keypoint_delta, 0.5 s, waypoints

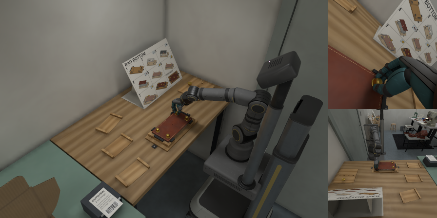R 82 951 1088, 1 100 -1, -60 1 80, 10, tips 12 26 104, 20 49 105, 5 49 105. Base. Camera 1006, 1 65 76, 100 -1 0

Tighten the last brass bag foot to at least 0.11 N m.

R500498500480500505519500497t503523491i498491496m500488495
